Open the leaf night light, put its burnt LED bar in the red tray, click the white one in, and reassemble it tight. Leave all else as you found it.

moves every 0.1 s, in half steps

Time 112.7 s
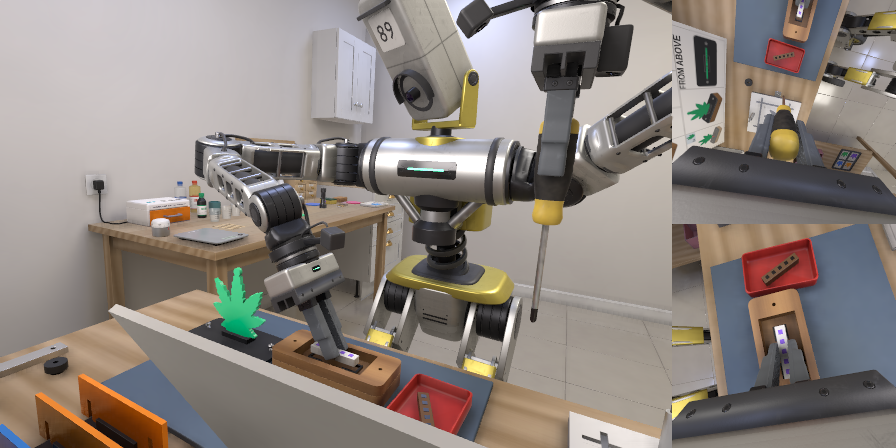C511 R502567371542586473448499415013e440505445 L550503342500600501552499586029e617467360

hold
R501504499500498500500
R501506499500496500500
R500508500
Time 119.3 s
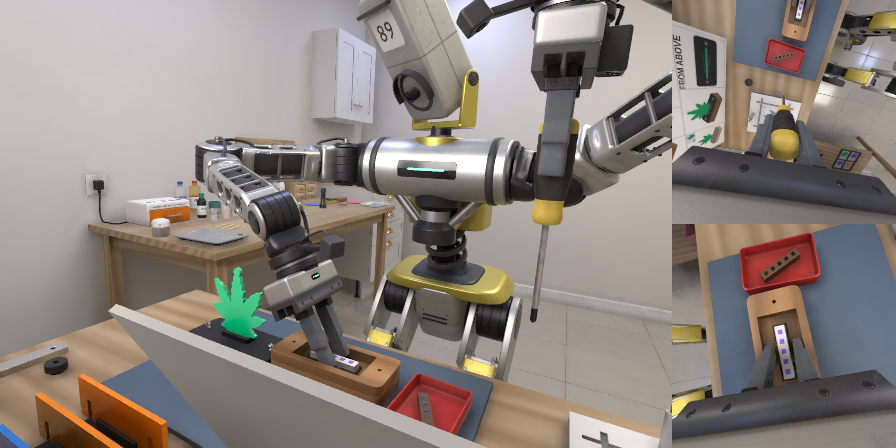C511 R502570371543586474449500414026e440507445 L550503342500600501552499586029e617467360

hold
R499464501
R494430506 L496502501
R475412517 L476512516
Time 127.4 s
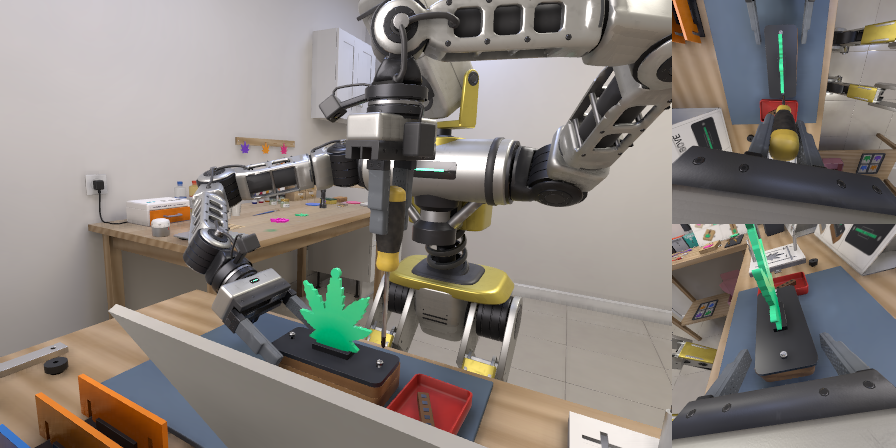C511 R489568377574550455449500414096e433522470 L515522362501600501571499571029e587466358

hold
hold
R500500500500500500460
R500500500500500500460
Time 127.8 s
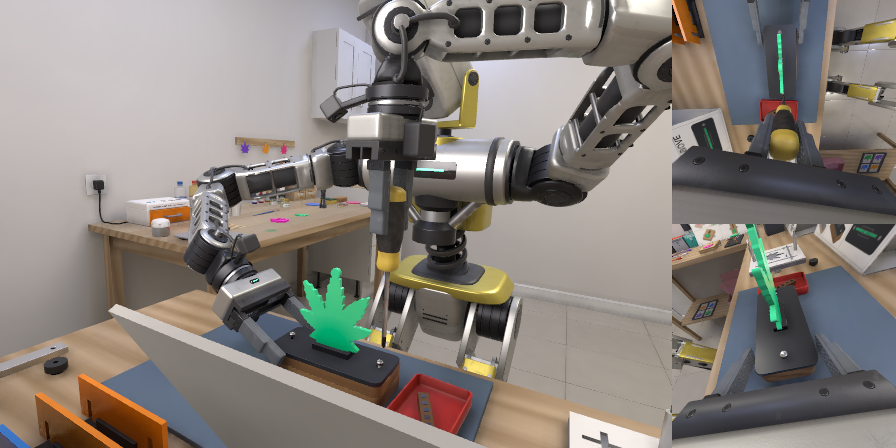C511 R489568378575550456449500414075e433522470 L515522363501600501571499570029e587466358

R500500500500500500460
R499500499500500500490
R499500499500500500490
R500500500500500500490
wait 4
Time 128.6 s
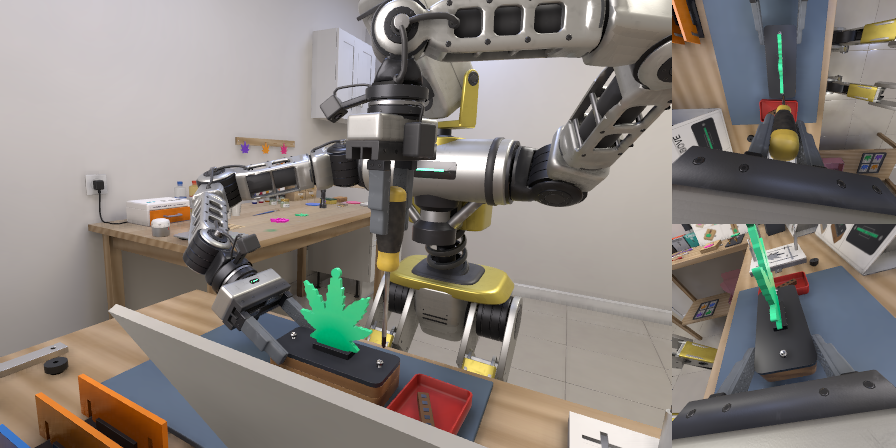C511 R489568378575550456449500414076e433522470 L515522363501600501571499570029e587466358

L499514499
L499526496
L499530496
L499522499500508500500
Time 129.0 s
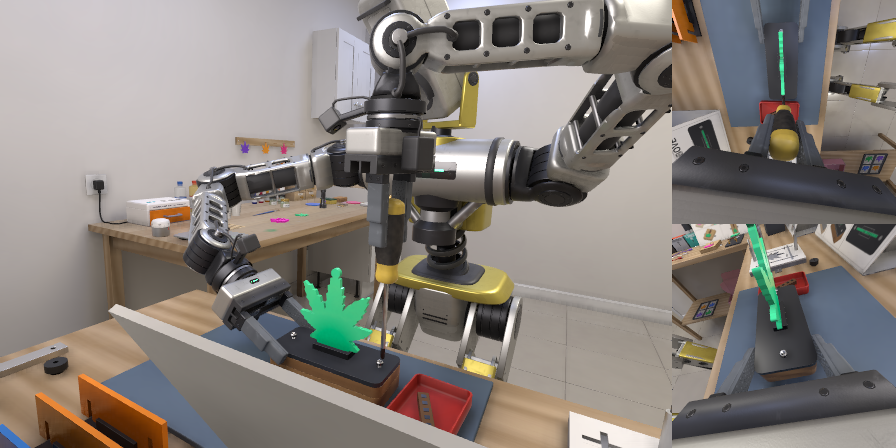C511 R489568378575550456449500414076e433522470 L515527362501600501571499570029e587468357

L500512500500548500500
L500512500500592500500e500520489
L500512500500616500500e501524487
Re499492499 L500512500501620499500e498526487
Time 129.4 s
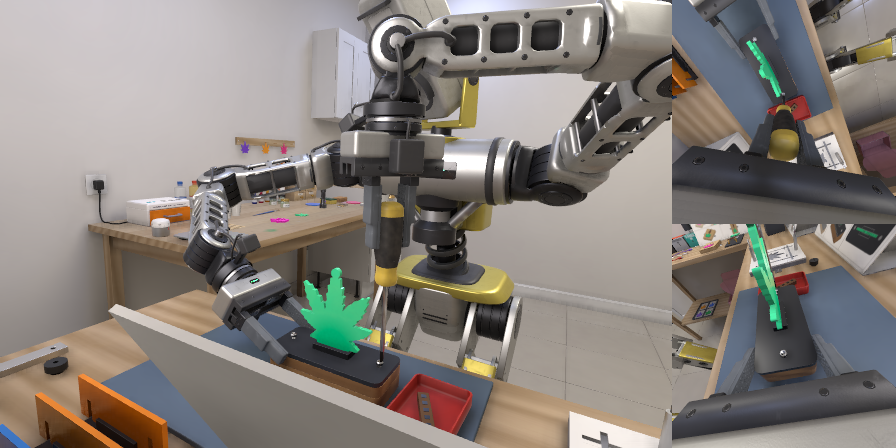C511 R489568378574550456449500414076e433522470 L515527362501600499599499511029e586472355

L499512499501622499500e497528486
L501512499501622499500e497528486
L500512500501622499500e497526489
L500512500501622499500e496526490
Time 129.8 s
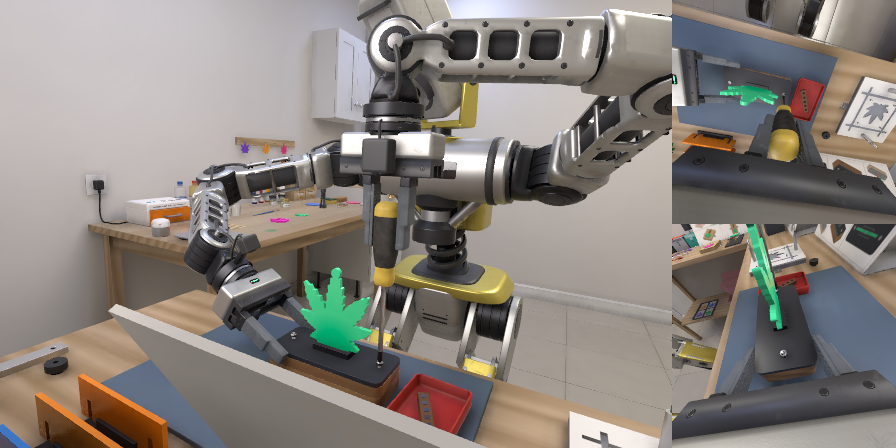C511 R489568378574550456449500414076e433521470 L515527362500600499579499439029e586476353

L500512500500620497500e496526490
L501512499500612497500e497522492
L501512499501572499500
L501512499500528497500
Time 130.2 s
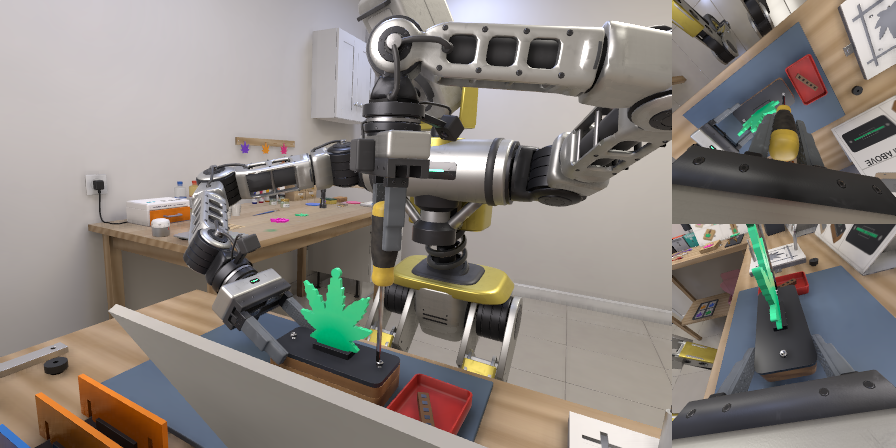C511 R489568378574550456449500414076e433521470 L515527362500600499518499402029e586479352

L501512499500506497500
hold
hold
L501498499
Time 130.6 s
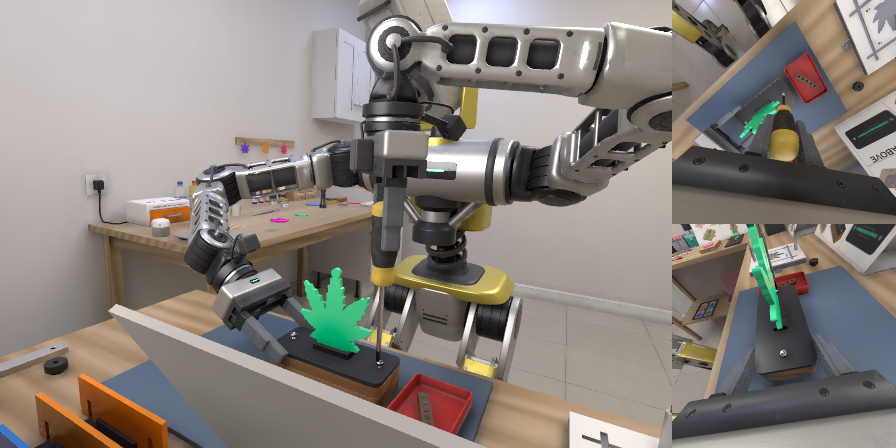C511 R489568378574550456449500414076e433521470 L514527362500600499515499401029e585479352

L503484500500492497500
L503470500500456500500
L501468501499416501500
L501480499500394500500e502470513
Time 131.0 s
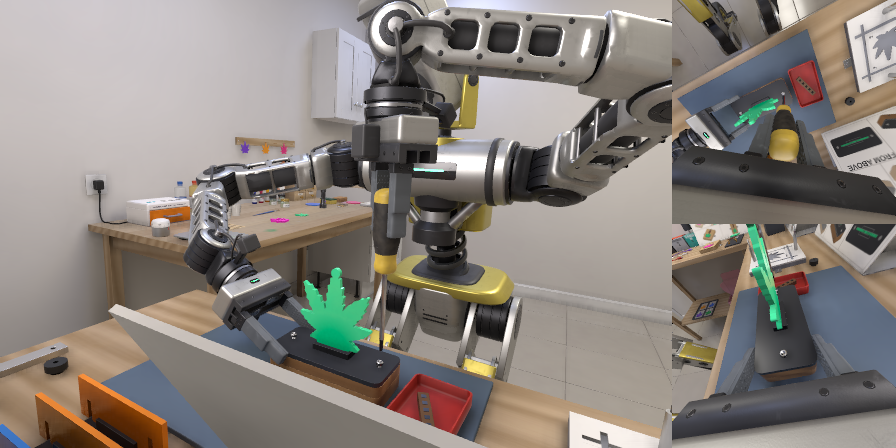C511 R489568378574550456449500414076e433521470 L515522362501600499545499411029e586476353

L500494500500390500500e503474511
L500498500500390500500
L501500501500390500500e504478510
L500500500500390500500
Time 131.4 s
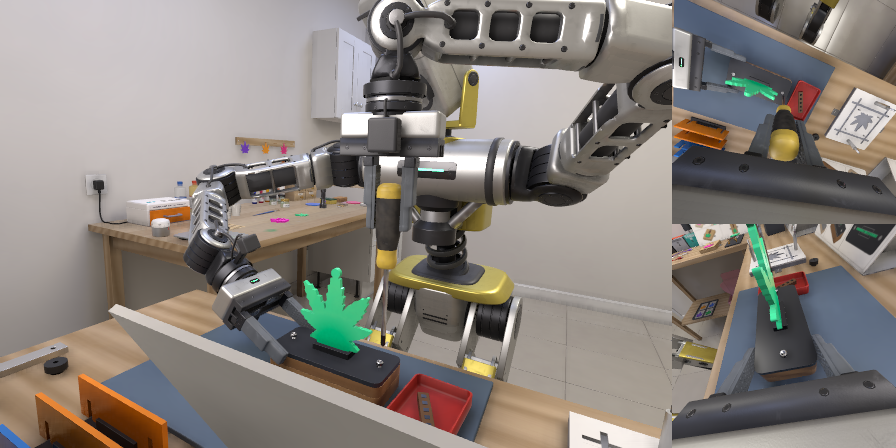C511 R489568378574550456449500414076e433521470 L515522362501600500596499471029e586471355

L500500500499390501500
L500500500499388501500e506476514
L501498501500396500500
L501498501500434500500
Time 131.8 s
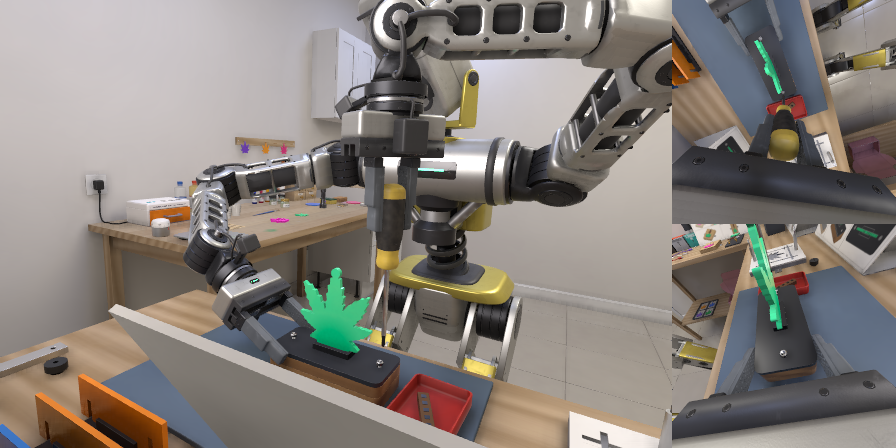C511 R489568378575550456449500414076e433521470 L515521362501600500588499548029e587467358

hold
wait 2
L500500500500500500500
hold
hold
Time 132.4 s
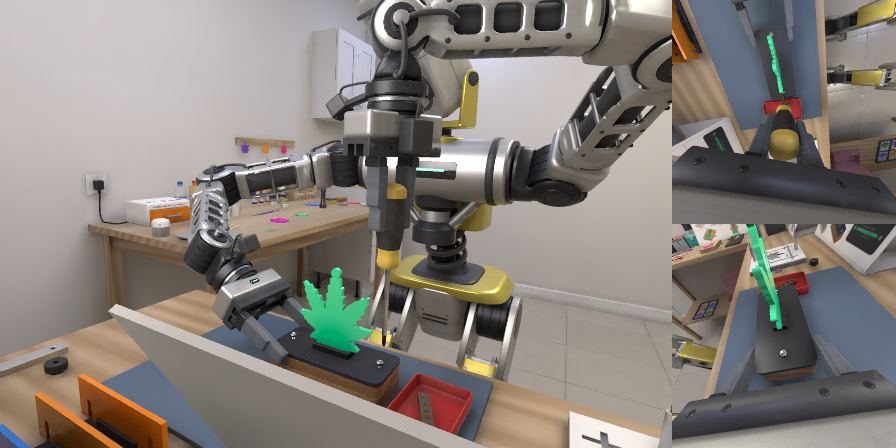C511 R489568378575550456449500414076e433521470 L515521362501600500582499557029e587466358

L497516500
L497532500
L499534501
L500524500500508500500
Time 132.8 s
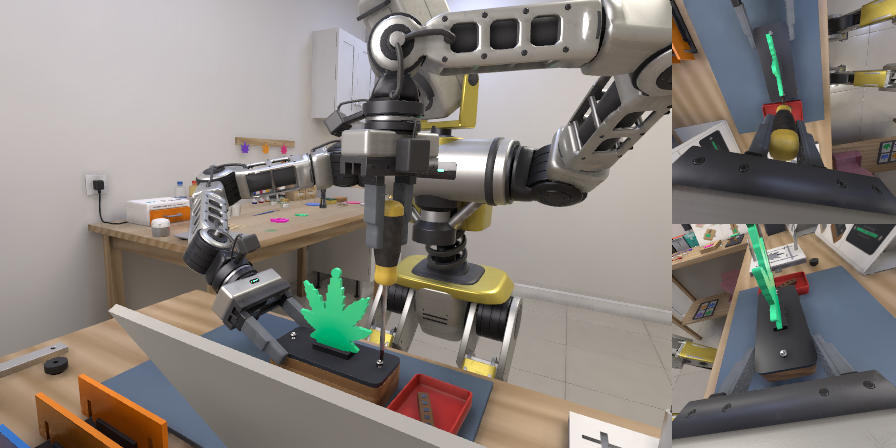C511 R489568378574550456449500414076e433521470 L515527362501600500582499557029e586468357

L500514500500548500500e500512494
L501508499500592500500e498518490
L500504497500616500500e497522489
L500504497500620500500
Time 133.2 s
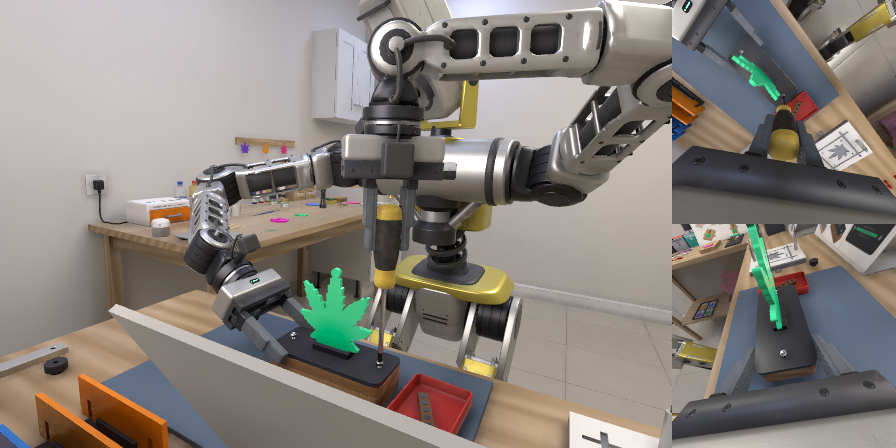C511 R489568378574550456449500414076e433521470 L515528362501600500599499484029e586473355

L500504497499620499500
L499504499499622499500e496522490
L499504499499622499500
L499504499500620500500
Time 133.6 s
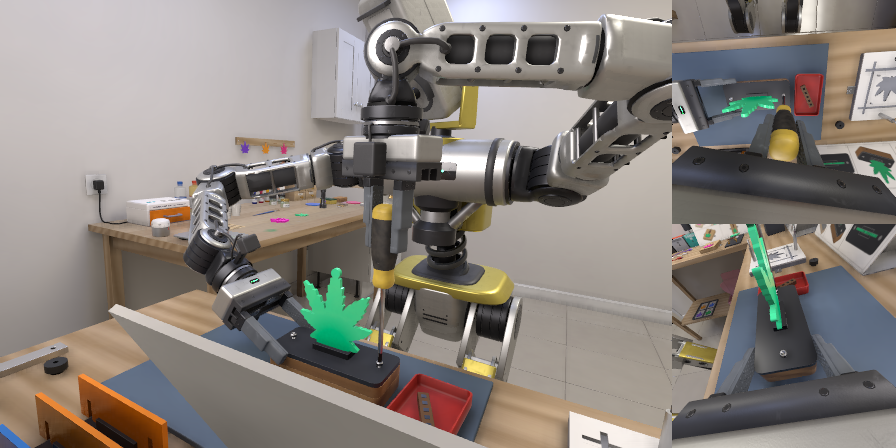C511 R489568378574550456449500414076e433521470 L515528362501600500559499419029e585476353

L500504497500620500500e500520492
L499504499499614501500
L500504500499574501500
hold
